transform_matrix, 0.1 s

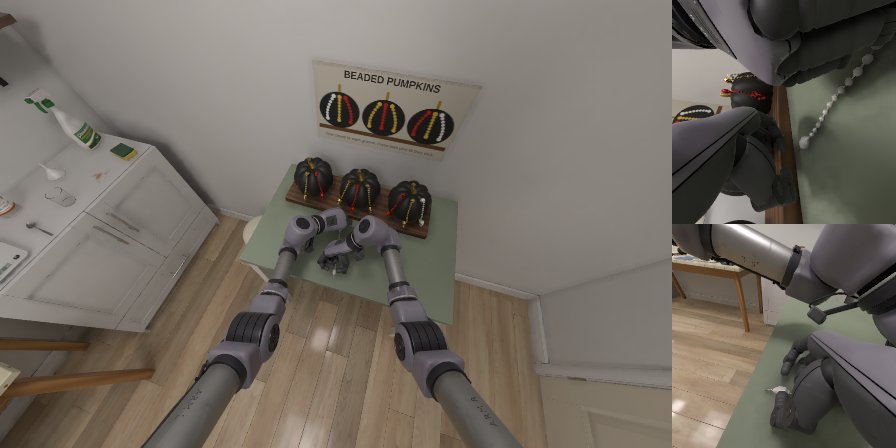R 477 11 832, -48 8 -87, 36 93 -11, 11, tips 16 28 108, 23 65 110, 5 44 74, -11 40 66, -27 37 59. L 681 -8 847, 68 -9 -73, -3 99 -14, 10, tips 15 -28 108, 22 -65 110, 5 -43 74, -11 -40 66, -27 -38 59. Base. Head 0 60. Camera 227 0 1592, 50 0 -87, 0 -100 0
right matrix: -0.800 0.358 -0.482 0.477 0.366 0.927 0.080 0.011 0.475 -0.112 -0.873 0.832; gripper: 0.011; thumb: 0.016 0.028 0.108; index: 0.023 0.065 0.110; middle: 0.005 0.044 0.074; ring: -0.011 0.040 0.066; little: -0.027 0.037 0.059
left matrix: -0.733 -0.030 0.680 0.681 -0.120 0.989 -0.086 -0.008 -0.670 -0.145 -0.728 0.847; gripper: 0.010; thumb: 0.015 -0.028 0.108; index: 0.022 -0.065 0.110; middle: 0.005 -0.043 0.074; ring: -0.011 -0.040 0.066; little: -0.027 -0.038 0.059
base: 0.000 0.000 0.000
head: 0.002 1.046

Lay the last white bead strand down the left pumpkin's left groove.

right matrix: -0.800 0.357 -0.483 0.477 0.366 0.927 0.079 0.009 0.476 -0.114 -0.872 0.829; middle: 0.005 0.043 0.074; little: -0.027 0.038 0.059
left gripper: 0.011; index: 0.023 -0.065 0.110; ring: -0.011 -0.040 0.065
